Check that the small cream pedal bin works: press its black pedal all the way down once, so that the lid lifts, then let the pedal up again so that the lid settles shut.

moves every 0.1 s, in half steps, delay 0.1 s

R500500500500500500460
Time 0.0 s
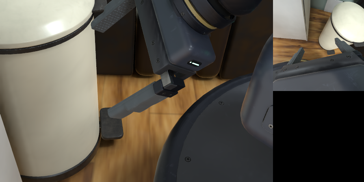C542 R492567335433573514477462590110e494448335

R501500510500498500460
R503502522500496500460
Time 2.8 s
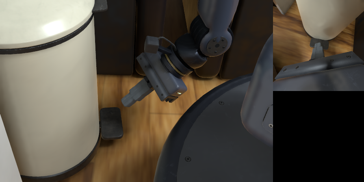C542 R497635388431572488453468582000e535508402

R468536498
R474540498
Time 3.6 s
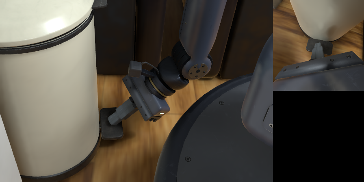C542 R490649387431571488453468582000e530522396

R500538500
R500538500
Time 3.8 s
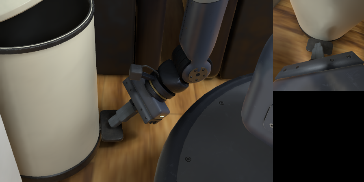C542 R490651387430571488453468582000e531524395

R500536500
R500528500
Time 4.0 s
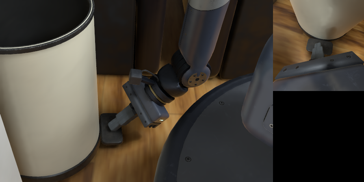C542 R490654387430571488453468582000e531527394

hold
hold
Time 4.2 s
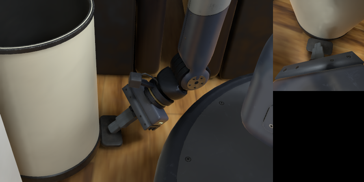C542 R490656387430570488453468582000e532529394

hold
hold
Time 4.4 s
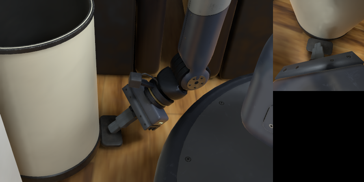C542 R490656387430570488453468582000e532529394

R500498500
R500484500
R500470500501500497500
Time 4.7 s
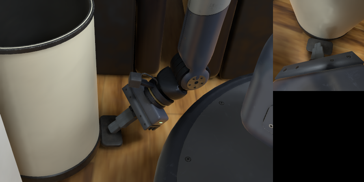C542 R490656387431571488453468582000e531529394

R500464500
R500466500
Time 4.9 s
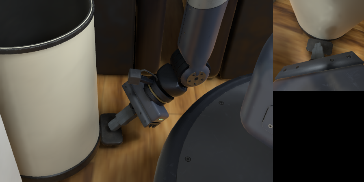C542 R490653387431572488453468582000e530526395

R500466500500500500540
R504460499500500500540
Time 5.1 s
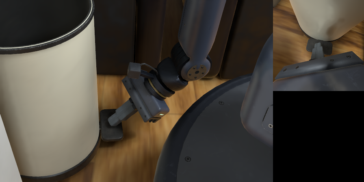C542 R490649387431572488453468582000e530522396

R507452496500500500540
R515440489500500500540
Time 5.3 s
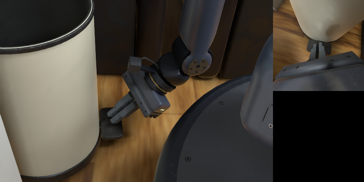C542 R491645387432572488453469582011e529518397

R521430482500500500540
R526424477503502501540
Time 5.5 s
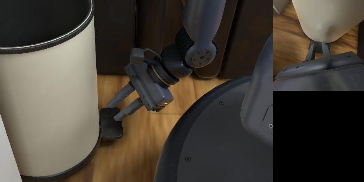C542 R492638386432572488453469582029e529511398

R525424475503502501540
R522428471500500500540
